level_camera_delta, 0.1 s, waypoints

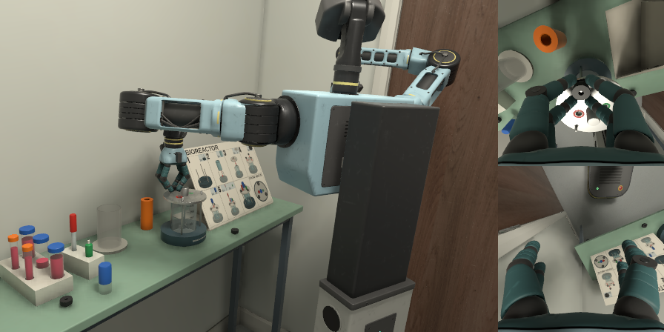R 336 136 1355, 0 100 0, -86 0 -51, 112, tips 19 -66 131, 19 66 131, -19 66 131, -19 -66 131. L -223 382 1173, 0 100 0, 81 0 58, 11, tips 18 13 131, 19 -14 131, -19 -13 131, -19 13 131. Base. Camera 546, 2 24 97, 100 -8 0

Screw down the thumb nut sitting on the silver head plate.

R500500500 L500500501500410500500t500499499i500500500m500500500r500500500 B500499500
